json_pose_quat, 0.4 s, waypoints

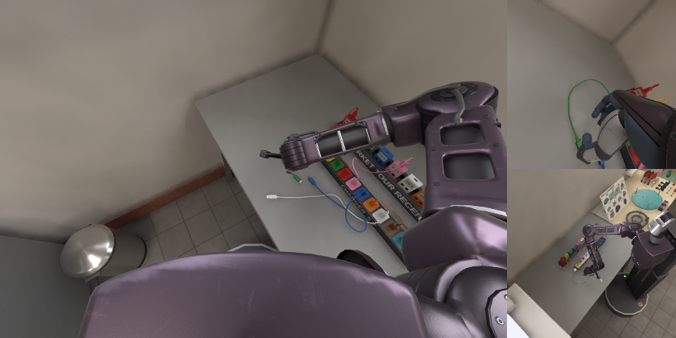R 425 -126 860, -10 -1 -100, 92 -39 -9, 18, tips 13 17 90, 14 58 91, 5 37 62, -8 33 55, -18 33 50. Base. Head 0 63. Camera 114 -3 1434, 45 0 -89, 0 -100 0
{"arm": {"position": [0.425, -0.126, 0.860], "rotation": [0.023, -0.832, -0.552, 0.044], "gripper": 0.018, "thumb": [0.013, 0.017, 0.090], "index": [0.014, 0.058, 0.091], "middle": [0.005, 0.037, 0.062], "ring": [-0.008, 0.033, 0.055], "little": [-0.018, 0.033, 0.050]}, "base": [0.000, 0.000, 0.000], "head": [-0.001, 1.099]}

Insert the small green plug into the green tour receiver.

{"arm": {"position": [0.392, -0.160, 0.838], "rotation": [-0.013, -0.921, -0.388, -0.005], "gripper": 0.013, "thumb": [0.014, 0.021, 0.090], "index": [0.015, 0.054, 0.090], "middle": [0.005, 0.037, 0.061], "ring": [-0.008, 0.034, 0.054], "little": [-0.018, 0.033, 0.049]}, "head": [0.002, 1.098]}
